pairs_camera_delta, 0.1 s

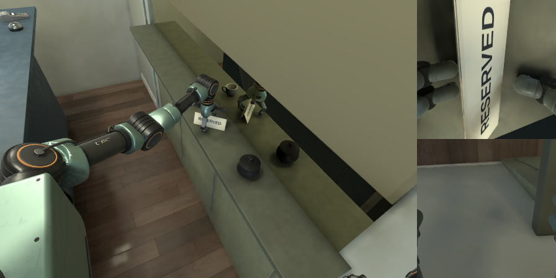R 375 405 551, -3 70 71, -43 -65 62, 126, tips 0 -75 146, 12 74 147, -12 74 147. L -1 -71 1102, 2 58 82, -33 77 -54, 50, tips 0 34 131, 12 -33 132, -12 -33 132. Camera 1865, 3 -70 -71

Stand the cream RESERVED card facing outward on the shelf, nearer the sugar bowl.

R: position x=+0 y=+0 z=+0 | L: position x=-8 y=+18 z=-13 rotation rx=-5.1 ry=-1.4 rz=+1.2 thumb thumb_x=+0 thumb_y=+0 thumb_z=+1 index index_x=+0 index_y=+0 index_z=+0 middle middle_x=+0 middle_y=+0 middle_z=+0
